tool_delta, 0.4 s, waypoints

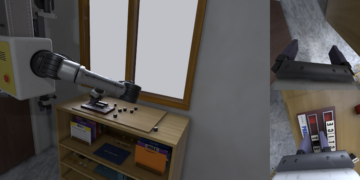R -263 464 1163, -38 91 19, 46 0 89, 29. L -693 632 1317, 0 100 0, 82 0 -58, 94. Base. Camera 1326, 2 29 96, 100 -6 0

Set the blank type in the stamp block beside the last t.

R505500488500500501497 L500500500 B500500500
